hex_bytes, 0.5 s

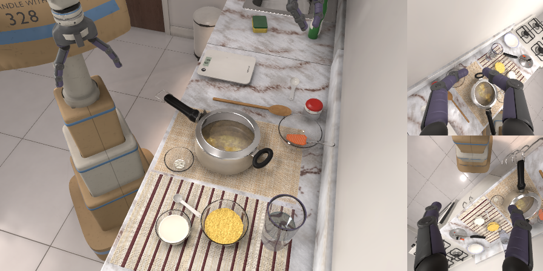R -281 545 619, 0 100 0, 88 0 48, 126, tips 0 -74 146, 0 74 147. L 243 439 668, 25 75 -61, -78 -21 -59, 27, tips 0 22 146, 0 -21 146. Camera 919, 0 79 61, 100 0 0

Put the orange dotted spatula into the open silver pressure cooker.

7FE7FB92680080080000080080080080080080074C7C28E0800800800C98800800800800800800
